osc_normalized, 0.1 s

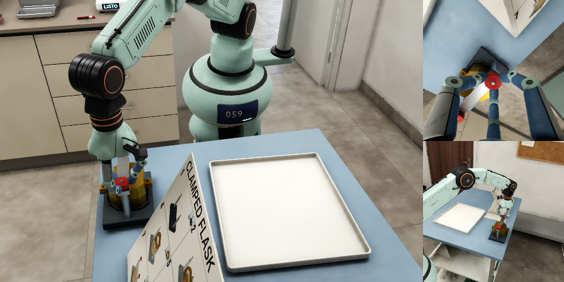R 510 -391 132, 2 2 -100, 14 -99 -2, 24, tips 0 -21 146, 17 10 146, -16 10 146. Base. Camera 1155 -324 693, -79 17 -59, 21 98 -1

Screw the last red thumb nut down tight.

[-0.003, -0.001, 0.000, -0.011, 0.008, -0.193, 0.87, 0.000, 0.000, 0.000, 0.000, 0.000, 0.000, 0.000, 0.000, 0.000, 0.000, 0.000, 0.000]
